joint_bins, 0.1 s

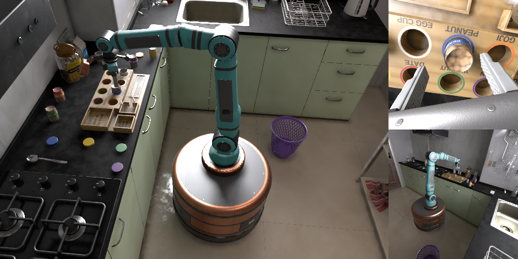R joints -86 1 101 0 77 -31, 102 606 930, 0 0 -100, -89 -45 0, 74. Base. Camera -1121 21 1953, 68 9 -73, 15 -99 2

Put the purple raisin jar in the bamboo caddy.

137 129 127 128 128 112 171 128 128 128
